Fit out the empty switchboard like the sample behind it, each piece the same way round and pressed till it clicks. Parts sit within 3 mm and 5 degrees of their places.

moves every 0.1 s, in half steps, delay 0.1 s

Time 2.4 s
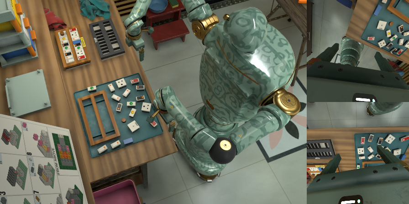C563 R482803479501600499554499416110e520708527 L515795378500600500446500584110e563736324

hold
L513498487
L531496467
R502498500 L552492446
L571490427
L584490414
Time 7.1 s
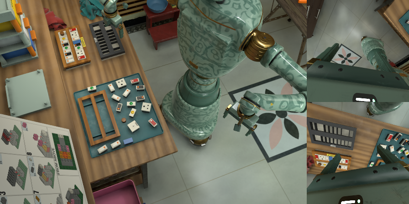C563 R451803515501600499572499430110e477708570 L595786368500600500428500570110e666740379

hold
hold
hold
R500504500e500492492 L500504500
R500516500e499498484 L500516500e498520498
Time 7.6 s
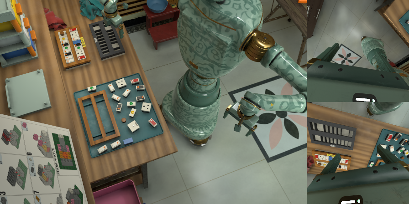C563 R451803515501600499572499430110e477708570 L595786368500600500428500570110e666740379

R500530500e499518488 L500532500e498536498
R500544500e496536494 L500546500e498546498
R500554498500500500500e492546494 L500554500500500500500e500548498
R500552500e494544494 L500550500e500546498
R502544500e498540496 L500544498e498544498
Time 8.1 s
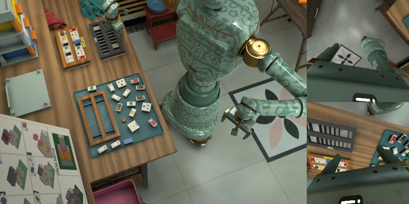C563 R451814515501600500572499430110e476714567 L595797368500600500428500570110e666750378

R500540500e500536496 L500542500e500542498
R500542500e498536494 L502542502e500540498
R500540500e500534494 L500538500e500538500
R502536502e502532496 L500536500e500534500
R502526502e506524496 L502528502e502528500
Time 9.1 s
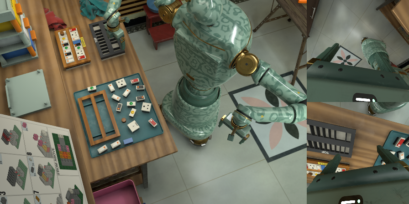C563 R451828515501600500572499430110e477728565 L595811368500600500428500570110e666765378

hold
R498500500498502500500
R488502501498512502500e498514510
R474504505496526504500e497526520
R460508506494540504500e495542528
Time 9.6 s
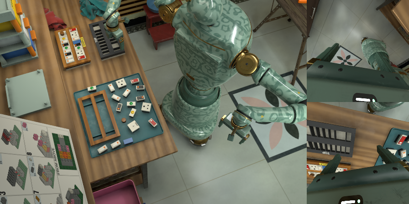C563 R450828515500600499569499428110e477729566 L595811368500600500428500570110e666764378

R450514506492554504500e493560532
R442520505492566502500e489580534
R436528499490576500500e483594527
R432536491490584498500e475606515
R433544477492588494500e464610492
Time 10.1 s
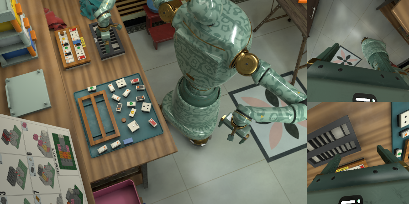C563 R434834516497600492514492401110e474747574 L595811368500600500428500570110e666764378

R436546459494590492500e457608474
R441544439496592490500e452604454
R447536422500590490500e449592430
R454522402502582492500e446572408
R465508388504574494500e448554396
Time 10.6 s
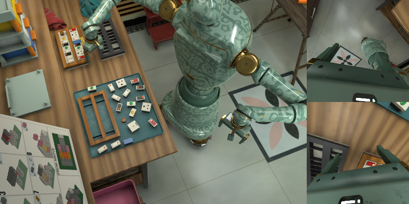C563 R418845501499600491436493424110e463775565 L595811368500600500428500570110e666764378

R475490381506564494500e453532388
R487476381506552496500e461514388
R497464388506540500500e471498395
R502458400506532500500e478488403
R506458416504524502500e485482421
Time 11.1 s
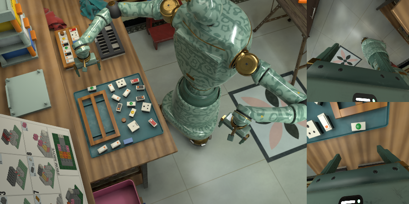C563 R414840470501600497406500465110e451782536 L595811368500600500428500570110e666764378

R507464434504518502500
R506472456502512502500
R505484478
R502494492
R500500498500500500500
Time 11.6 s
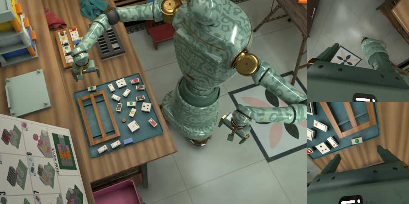C563 R415833457500600500403500477110e449779521 L595811368500600500428500570110e666764378

R500500500
hold
hold
R502502502500500500460
R506514498500498500460
R508530494500498500460
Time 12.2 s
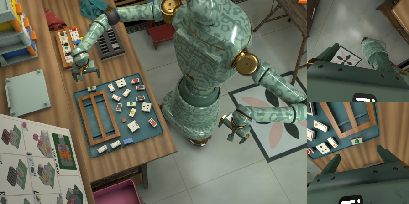C563 R415833457500600500403500477110e449779521 L595811368500600500428500570110e666764378

R506550494500498500484
R504564498
R502566500
R500558502
R500540500
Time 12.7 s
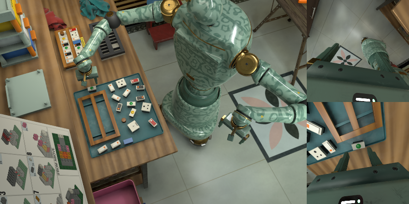C563 R417845456500600500403500476055e450785519 L595811368500600500428500570110e666764378

R500524500
R500510500
R502504502
hold
hold
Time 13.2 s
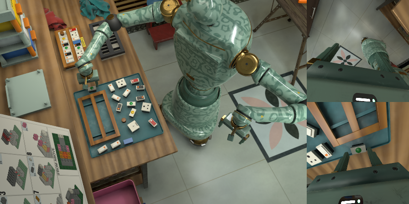C563 R417853455500600500403500476055e451788518 L595811368500600500428500570110e666764378

R498510500
R496520502
R498526502
R500524500
R502514500
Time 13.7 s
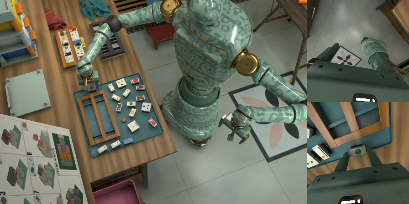C563 R416857456500600500403500476055e452790518 L595811368500600500428500570110e666764378

hold
R500498500
R500498500500500502482
hold
hold
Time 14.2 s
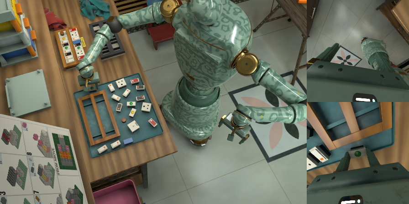C563 R416859456500600500403500476048e452791517 L595811368500600500428500570110e666764378

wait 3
R500480500
R500458502
R502436506
R505424514
R512428541500498498500
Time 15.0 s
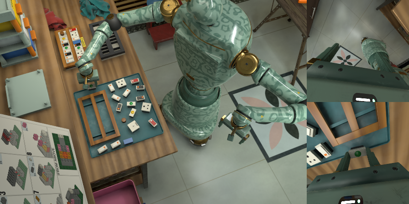C563 R416851456499600500403499476048e451787519 L595811368500600500428500570110e666764378

R521444573500496498500
R528468597500496498500
R531488609500496498500
R533498614502496498500
R533500614502496498500
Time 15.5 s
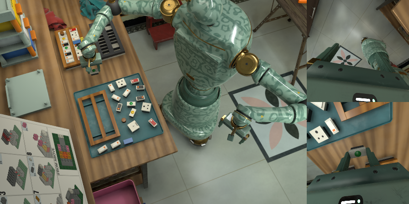C563 R422839476499600500404499473048e452779542 L595811368500600500428500570110e666764378

R533502614500496498500
R533502614500496498500
R533500614500494498500
R533500614
R533500612500496498500
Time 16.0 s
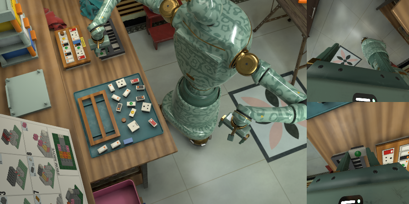C563 R430839506499600500405499468048e465770568 L595811368500600500428500570110e666764378

R531500611500496500500
R531500611502494500500
R531504607e572458547
R528512591500496498500e557474532
R521522569e541484522
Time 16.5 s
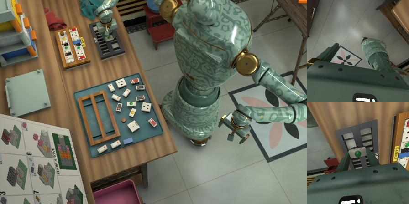C563 R439839536499600500406499465048e484756585 L595811368500600500428500570110e666764378

R510526538
R503522512
R500512502
R500504500
hold
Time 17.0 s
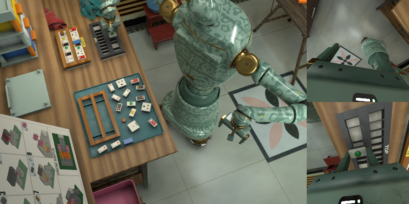C563 R441845545500600500407500464048e489755587 L595811368500600500428500570110e666765378

hold
R498514498
R498530496500502498500
R498534498
R500526500
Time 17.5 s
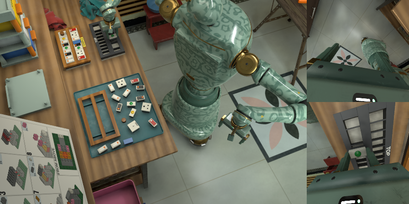C563 R441848545501600500407501464048e487756587 L595811368500600500428500570110e666765378

R502514500
hold
hold
R500510500
R500522500
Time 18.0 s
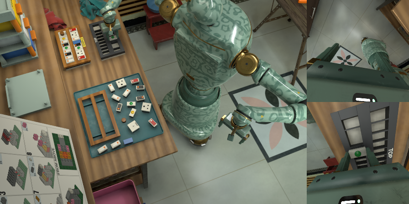C563 R441852545501600500406501465048e485757586 L595811368500600500428500570110e666765378

R502528500
R502532500
R502530500
R502528500
R502512500
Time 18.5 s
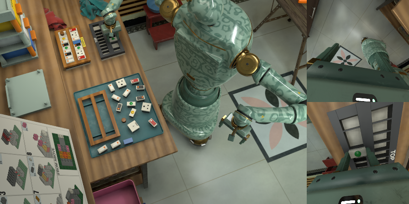C563 R441855545500600500406500465048e483758585 L596811368500600500428500570110e666764378

R500500500
R500498500
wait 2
R502498500500498498510
R502498500500498498509
hold
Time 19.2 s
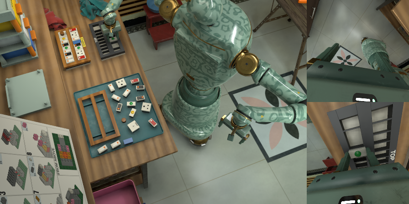C563 R441855545500600500407500464048e484758585 L595811368500600500428500570110e666765378

hold
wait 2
R500500500
hold
hold
R500480500
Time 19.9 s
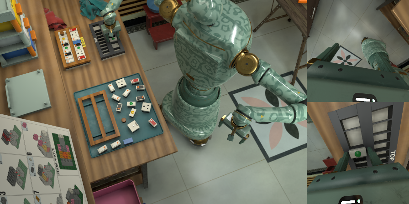C563 R441855545501600500407501464057e484758585 L595811368500600500428500570110e666765378

R500460492500502500500e518494511
R506452462500510500500
R507456430500518500500
R508474402500522500500
R511490386498526502500
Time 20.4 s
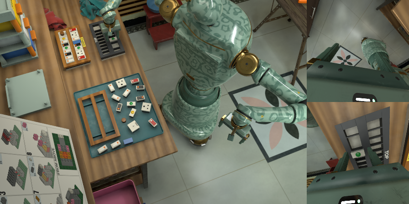C563 R442846537501600500404501470057e484758585 L595811368500600500428500570110e666765378

R513498382498528502500
R513500382500528500500
R513500382500526500500
R513500382500526502500
R513500382498528502500
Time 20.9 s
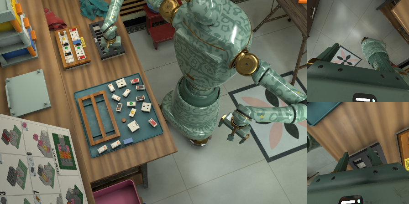C563 R445845509501600500400501493057e467769571 L595811368500600500428500570110e666765378

R513500382498528502500e448542410
R513500382500528500500e452536398
R513498382500528500500
R513500382498526502500
R513500382498526502500
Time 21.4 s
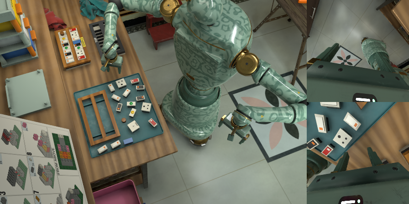C563 R449845474501600501402500521057e454781545 L595811368500600500428500570110e666764378

R513502384498526502500
R513508388500526500500
R510522412500520500500
R507534440498514502500
R503536472
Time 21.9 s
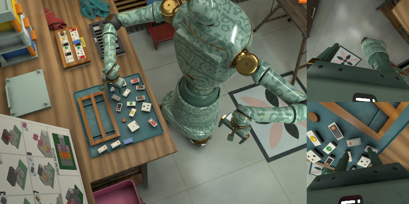C563 R452847444501600501410500543057e451788516 L595811368500600500428500570110e666764378

R500528494
R500514502500500500500
hold
hold
hold
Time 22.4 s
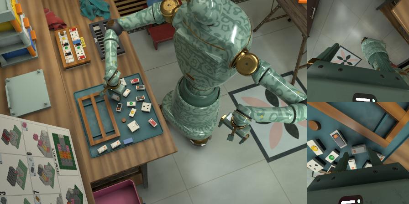C563 R453853440500600501411500546057e453791512 L595811368500600500428500570110e666764378

hold
hold
R498512502
R496522502498500500500
R498526502
R498522502
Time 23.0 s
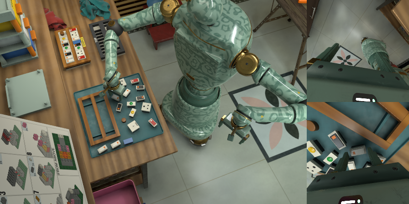C563 R452857441500600500411500546057e453792512 L595811368500600500428500570110e666764378

R500514500
hold
hold
R500498502500500500480
hold
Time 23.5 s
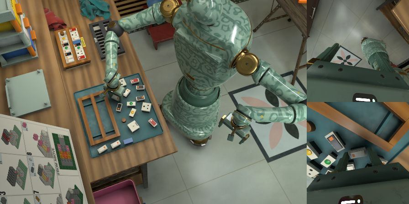C563 R452859441500600500411500546054e453794512 L595811368500600500428500570110e666764378

hold
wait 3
R502478500
R500452502
R498430510500506500500
R493422526500516500500
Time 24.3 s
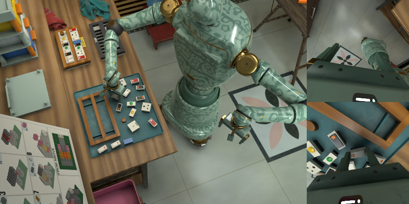C563 R452856441500600500411500546048e453792513 L595811368500600500428500570110e666764378

R483436561500536500500
R474460597500554498500
R467482619500566498500
R463494625500570500500
R463500625500570500500
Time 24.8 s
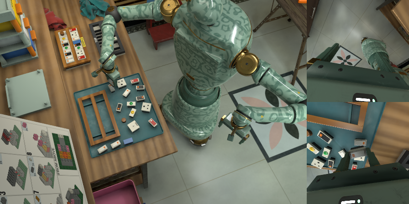C563 R447840460500600499435501576048e451785532 L595811368500600500428500570110e666764378

R465500625502570500500
R465500625502570500500
R465500625500570500500
R465500625500568500500
R465500625500568500500
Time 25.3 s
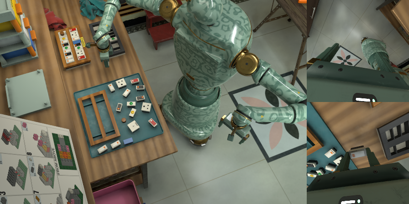C563 R437841490499600500488500599048e460776561 L595811368500600500428500570110e666764378

R465500623500570500500
R465498623500570500500
R465498623500568500500
R465498623500568500500e537468532
R465500623500570500500e535478528
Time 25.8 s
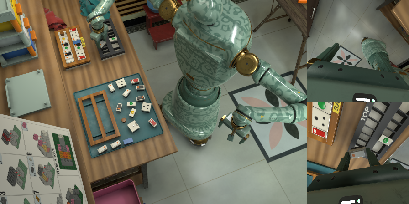C563 R427840526500600500557500582048e473761577 L595811368500600500428500570110e666764378

R467504621500568500500e525486519
R472512603502556500500
R479520577502542500500
R488526544502524500500
R495524516
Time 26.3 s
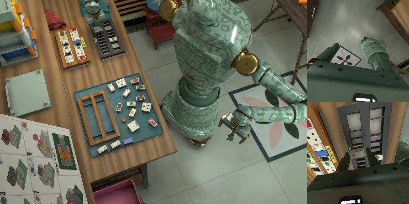C563 R418842553500600500591500542048e478758581 L595811368500600500428500570110e666765378

R500514502
R502504498
hold
hold
R500510498498500500500
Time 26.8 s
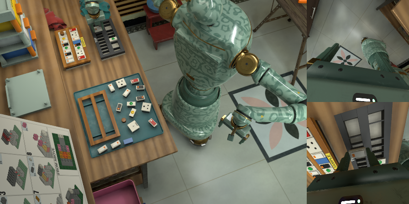C563 R417846557500600500593500536048e478759581 L595811368500600500428500570110e666765378

R500522498
R500526498498500502500
R500524500
R500514500
hold
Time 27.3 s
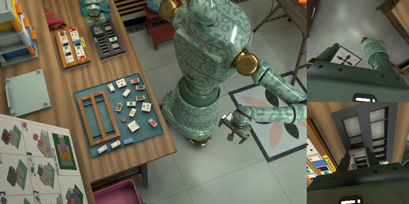C563 R417852556499600499593501536048e476761580 L595811368500600500428500570110e666765378

hold
hold
R500510498
R500522498
R502530498
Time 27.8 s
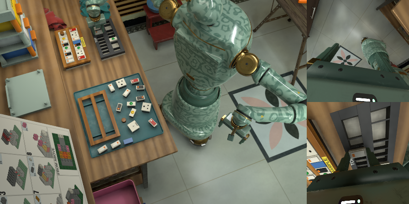C563 R417853556499600499593501536048e476761579 L595811368500600500428500570110e666765378

R500530498
R500530498
R500528498
R502512498
R502502498
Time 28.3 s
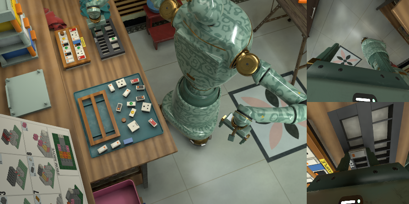C563 R417856556499600499593501536048e474763578 L596811368500600500428500570110e666764378

R502498498
hold
hold
R500498498500500500510
R500498498500500500509
hold
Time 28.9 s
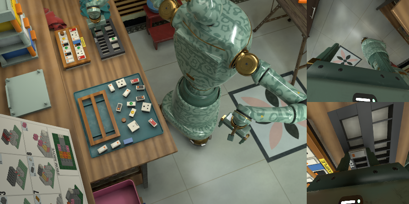C563 R417856556499600499593501536053e475762579 L595811368500600500428500570110e666765378

hold
hold
hold
R500478500
R502458492500498500500
R514450463500492500500
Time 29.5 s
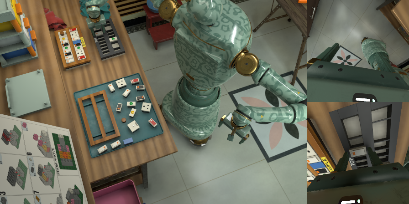C563 R417852556499600499593501536057e475761579 L595811368500600500428500570110e666765378

R523456429500484500500
R528472403500478500500
R533490387500476500500
R535498381500476500500
R537500381500474500500
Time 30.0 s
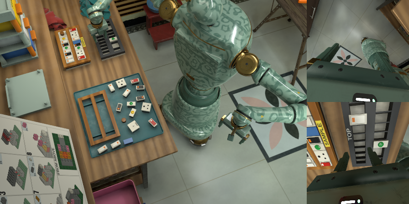C563 R424845533499600500586501552057e475760578 L595811368500600500428500570110e666765378

R537500381498474500500
R537500381498474498500
R535500381500474498500
R537500379500474500500e455552434
R537500379500474500500
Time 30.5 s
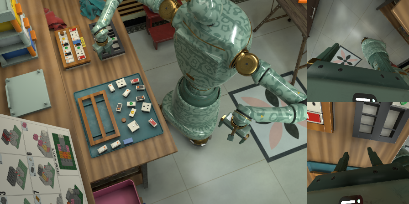C563 R435845501500600500571500571057e464772567 L595811368500600500428500570110e666765378

R535498381500474500500
R537500381500474500500
R537500381500474500500
R537500381500476500500
R537498383498474500500
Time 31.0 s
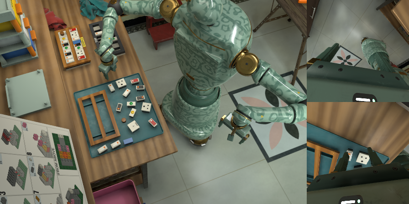C563 R445845468500600500551499586057e454785543 L595811368500600500428500570110e666764378

R537498383498474500500
R537498381500474502500
R537502381500474502500
R535508387498476500500
R528522411498480500500
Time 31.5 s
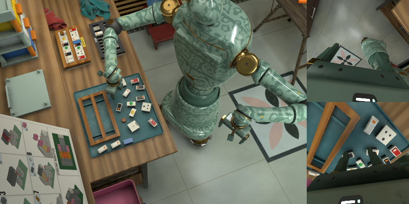C563 R455845436500600501529499596057e452789511 L595811368500600500428500570110e666764378

R519534439500486500500
R509536468
R502528492498498502500
R500514502
R500504502
